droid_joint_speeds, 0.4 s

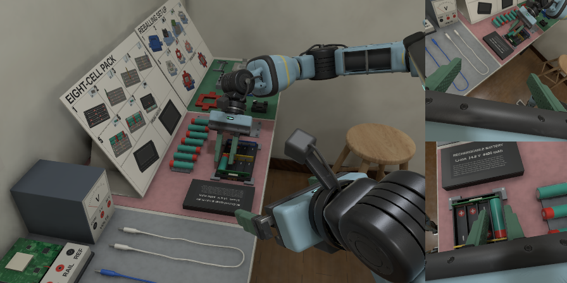R joints 102 27 -71 78 -82 62 -50, 612 -31 29, 5 67 -74, 100 -1 7, 27. L joints 57 73 12 116 -67 80 -15, 460 350 272, 45 -67 -59, -79 -61 9, 110. Torso joints 319. Base. Camera 468 725 634, 18 -79 -58, -98 -21 -2

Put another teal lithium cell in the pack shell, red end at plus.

[0.07, 0.07, -0.02, 0.18, -0.12, -0.07, 0.37, 0.75, 0.00, 0.00, 0.00, 0.00, 0.00, 0.00, 0.00, 0.00, 0.000, 0.000, 0.000, 0.000]
